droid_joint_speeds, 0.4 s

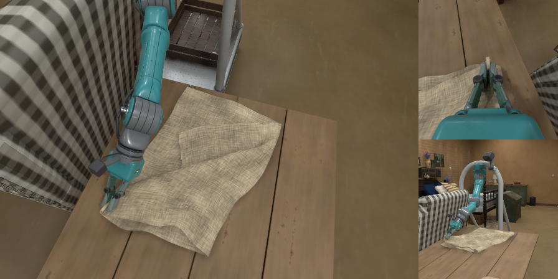R joints -16 55 38 -32 -46 -140, 1242 173 877, 79 -17 -58, -21 -98 0, 3. Camera 1294 415 1463, -44 -9 -89, -27 96 4

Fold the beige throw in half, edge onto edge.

[0.00, 0.01, -0.08, -0.04, 0.05, 0.05, 1.00]
